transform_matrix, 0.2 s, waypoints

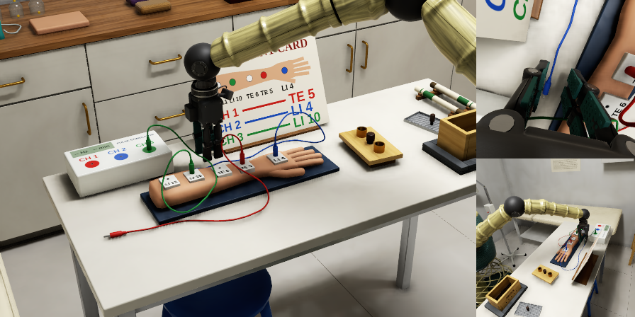R 852 -557 62, 0 0 -100, -56 83 0, 31. Camera 611 880 885, 10 -86 -51, -99 -10 -3
matrix: -0.830 -0.558 -0.003 0.852 -0.558 0.830 -0.004 -0.557 0.005 -0.002 -1.000 0.062; gripper: 0.031

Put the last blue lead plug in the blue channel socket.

matrix: -0.835 -0.551 -0.005 0.851 -0.551 0.835 0.000 -0.559 0.004 0.003 -1.000 0.062; gripper: 0.032
